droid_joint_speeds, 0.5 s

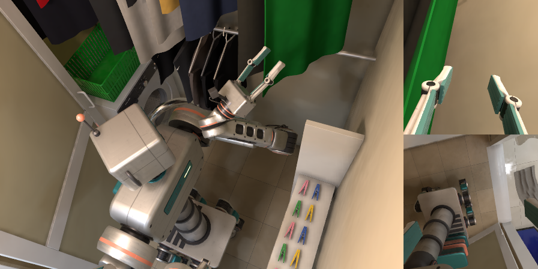R joints -15 130 53 120 -79 115 -163, 339 -290 1301, 0 0 -100, 0 -100 0, 144. L joints 89 6 -28 133 -12 -126 28, 352 336 1686, 48 66 58, 81 -59 -1, 57. Torso joints 360. Camera 552 -280 2381, -35 40 -85, 89 42 -17

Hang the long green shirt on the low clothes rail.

[0.00, 0.00, 0.00, 0.00, 0.00, 0.00, 0.00, 0.00, 0.10, 0.00, 0.11, 0.27, 0.10, -0.16, -0.30, 0.61, 0.000]
